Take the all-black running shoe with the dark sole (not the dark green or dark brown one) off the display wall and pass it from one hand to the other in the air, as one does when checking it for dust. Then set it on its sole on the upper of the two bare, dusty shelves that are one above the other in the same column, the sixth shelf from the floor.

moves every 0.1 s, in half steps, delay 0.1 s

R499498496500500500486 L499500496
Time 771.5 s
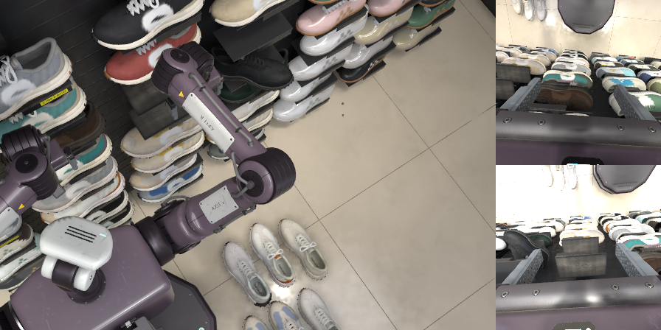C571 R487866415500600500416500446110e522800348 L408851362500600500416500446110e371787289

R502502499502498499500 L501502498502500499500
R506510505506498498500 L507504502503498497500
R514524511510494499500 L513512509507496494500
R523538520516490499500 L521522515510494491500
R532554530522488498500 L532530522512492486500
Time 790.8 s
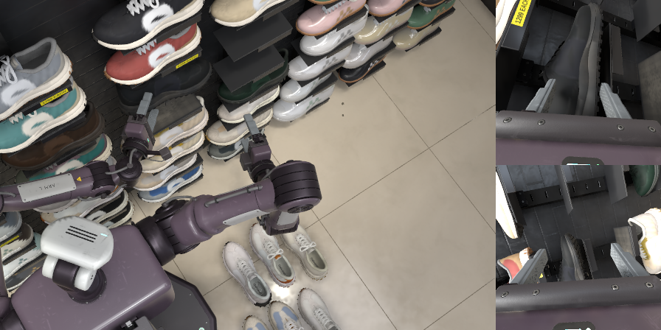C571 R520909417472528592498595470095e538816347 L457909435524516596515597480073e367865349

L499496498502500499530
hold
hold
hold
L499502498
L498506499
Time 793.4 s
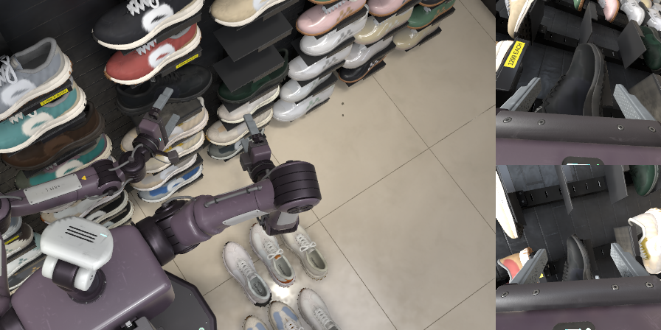C571 R520909417472528592498595470095e538816347 L473910436547515587510597478110e369876348

L508496535500510500500e519506501
L491496526e508510498
L483498520500500500495e504506499
L481498520
L484498517500500500495
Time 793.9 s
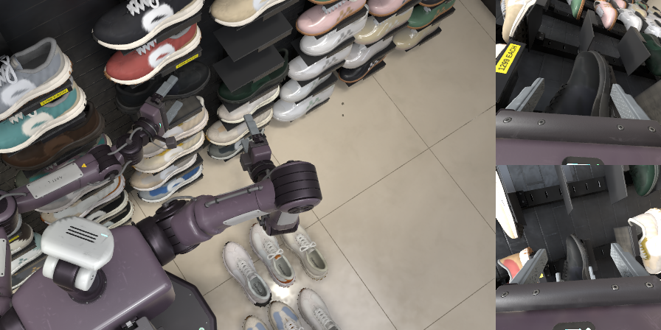C571 R520909417472528592498595470095e538816347 L473909445553515584508597477100e373876349

L489498514
L494498502502498501495
L499496484
L501494462502498501495e490476503
L496490445502494499520e487454506
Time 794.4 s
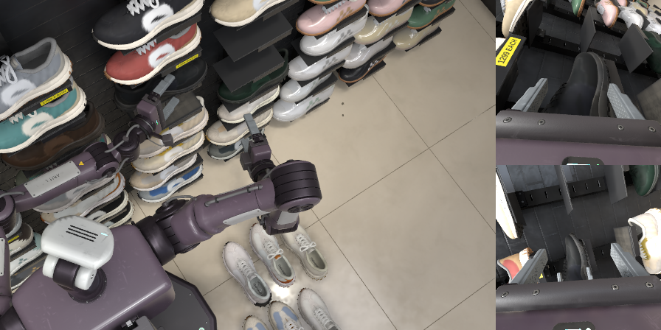C571 R520909417472528592498595470095e538816347 L471909445552515584508597477085e372876349

L489488436500492500500e480458502
L483486436500492500500e477472501
L478486434500490500500e479466500
L474486433500488500500e482456497
L474486441500490500500e487454500
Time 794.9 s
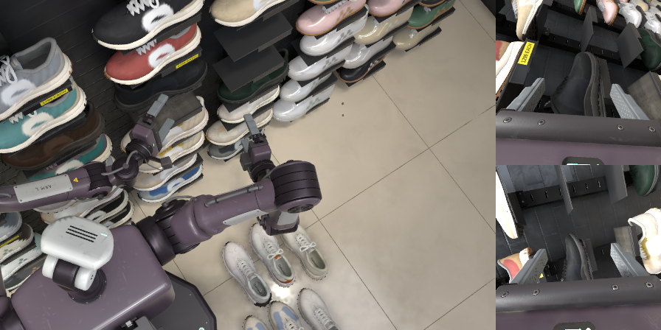C571 R520909417472528592498595470095e538816347 L467906428545515588510597478106e365865349

L478490454500492500500e491468498
L488492472500494500500
L495496489
hold
hold
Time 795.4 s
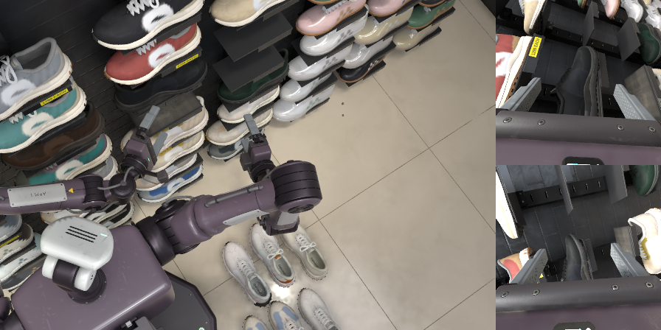C571 R520909417472528592498595470095e538816347 L463904420540515590511597478110e362858348

hold
hold
hold
hold
hold
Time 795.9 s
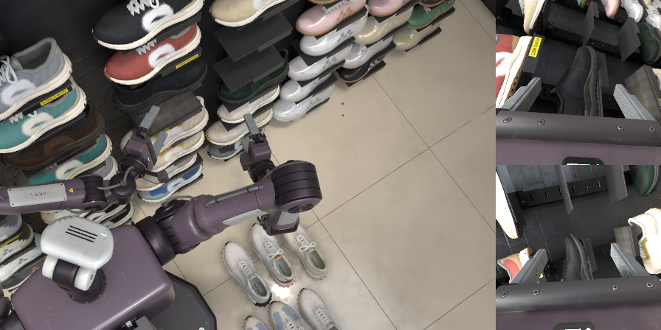C571 R520909417472528592498595470095e538816347 L463904420540515590511597478110e362858348

hold
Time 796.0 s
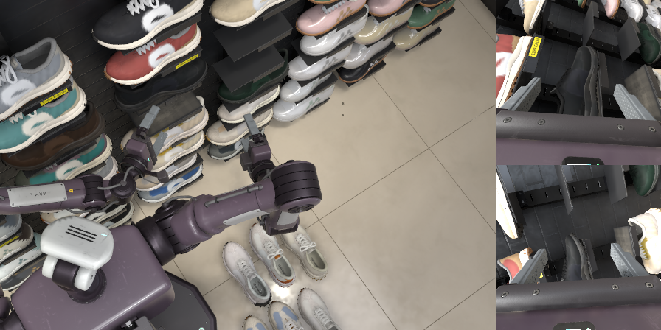C571 R520909417472528592498595470095e538816347 L463904420540515590511597478110e362858348

L499498496
done
